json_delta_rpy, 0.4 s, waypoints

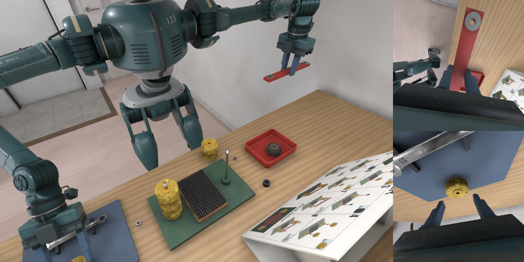R 530 -415 66, 60 -6 -80, 10 100 0, 67. L 337 413 227, -1 0 -100, 100 6 -1, 28. Base. Camera 804 -205 571, -68 32 -66, 48 88 -6

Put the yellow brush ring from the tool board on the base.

{"right": {"position": {"x": 2.1, "y": 0.2, "z": -11.1}, "rotation": {"roll": -0.1, "pitch": 0.0, "yaw": 0.0}}, "left": {"position": {"x": 0.0, "y": -0.1, "z": 0.6}, "grip": 0.00}, "base": {"forward": -0.1, "left": 0.0, "turn_left": 0.0}}
